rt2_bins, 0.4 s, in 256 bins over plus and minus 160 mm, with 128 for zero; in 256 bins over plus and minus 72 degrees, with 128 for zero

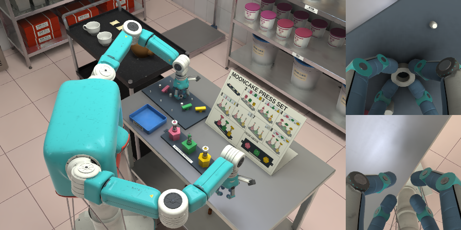R 547 -205 103, -1 0 -100, -93 -36 1, 27, tips 0 -20 123, 20 0 123, 0 20 123, -20 0 123. L 406 450 22, 0 0 -100, 79 -62 0, 21, tips 0 17 122, 17 0 121, 0 -17 122, -17 0 121. Base. Camera 319 -1009 1339, 2 71 -71, 100 -4 -1

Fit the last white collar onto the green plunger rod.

0 128 128 128 128 128 128 201 128 128 128 128 128 128 128 128 128 128 128 128 128 127 141 128 128 128 243 128 128 128 128 128 128 128 128 128 128 128 128 128 128 128
